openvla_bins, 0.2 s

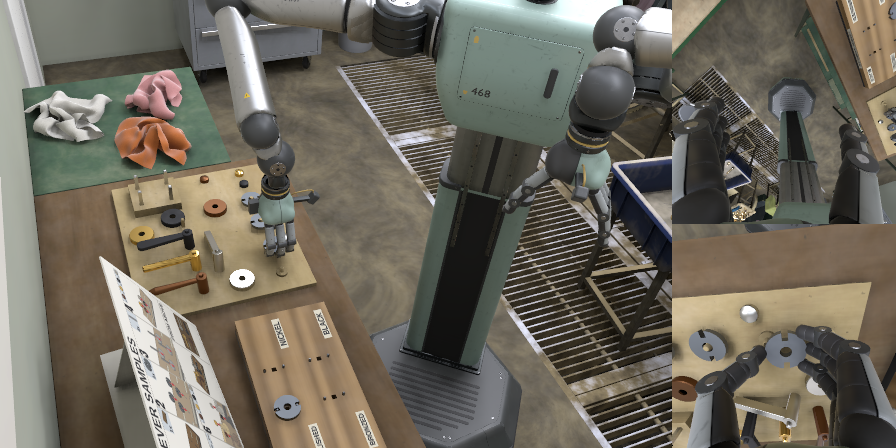R -138 39 1573, -7 73 68, 35 65 -67, 44, tips 0 -29 144, 23 22 146, 0 32 147, -23 23 146. L 353 -11 1124, -6 73 68, -95 -25 19, 126, tips 0 76 145, 23 -74 147, 0 -74 147, -23 -74 147. Base. Camera 1160, 6 -73 -68

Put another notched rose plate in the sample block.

140 147 99 127 130 129 59 128 128 128 128 128 128 128 128 128 128 128 128 128 129 128 128 128 128 255 128 128 128 128 128 128 128 128 128 128 128 128 128 128 128
